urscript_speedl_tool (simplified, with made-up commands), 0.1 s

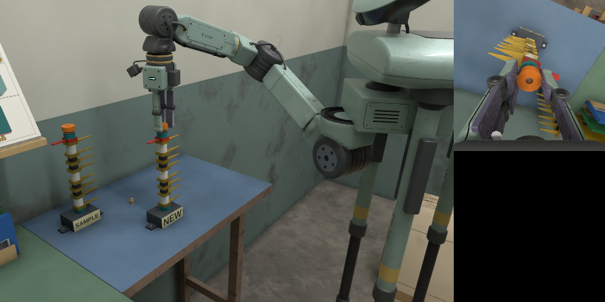R -156 317 935, 0 100 0, -29 0 -96, 29. Base. Camera 608, 1 39 92, 100 -3 0

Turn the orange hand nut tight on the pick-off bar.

speedl(in_tool([0.000, 0.000, 0.000, -0.01, 0.00, 1.80]), a=5)
rq_move(216)
set_base([0.000, 0.000, 0.00])
